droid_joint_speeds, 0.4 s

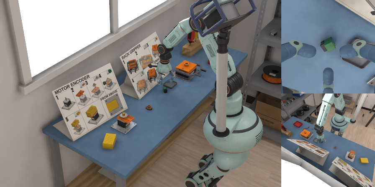R joints 9 23 114 2 36 81, 428 -70 77, 0 -1 -100, -2 -100 1, 40, tips 0 -29 132, 24 14 132, -24 14 132. Torso joints 283. Base. Camera -603 1759 1479, 45 -68 -58, -83 -56 1

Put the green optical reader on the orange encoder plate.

[0.05, 0.21, 0.06, 0.02, -0.26, 0.00, 0.72, 0.000, 0.000, 0.000, 0.000, 0.000, 0.000, 0.000, 0.000, 0.000, 0.000, 0.000, 0.000, 0.000]
